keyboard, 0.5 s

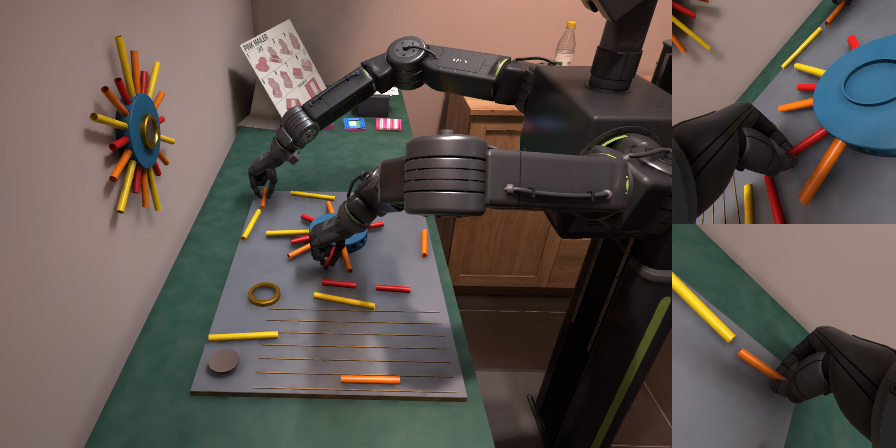R -177 611 1068, 1 100 0, -100 1 3, 0, tips 12 30 104, 13 48 105, 6 37 57, -8 33 52, -17 33 47. L -16 601 785, 0 100 0, 98 0 -18, 0, tips 13 -30 105, 13 -48 106, 5 -37 56, -9 -35 49, -18 -34 45. Base. Camera 635, 0 55 84, 100 0 0

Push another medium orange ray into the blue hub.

R> x1 thumb 1 -1 1 middle 0 0 -1 little -1 1 -1 L> a2 s6
